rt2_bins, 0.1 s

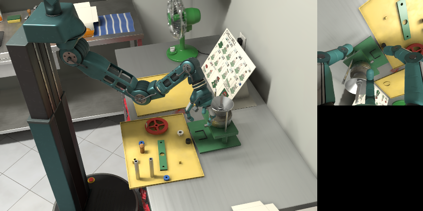R 625 -74 252, 1 0 -100, -73 69 -1, 70, tips 0 -49 153, 35 20 153, -35 20 153. Base. Camera 651 -1309 1356, -13 75 -64, 99 13 -4

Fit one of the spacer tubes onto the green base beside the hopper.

0 117 116 123 129 127 123 172 128 131 128 126 127 128 130 127 128 128 128 128
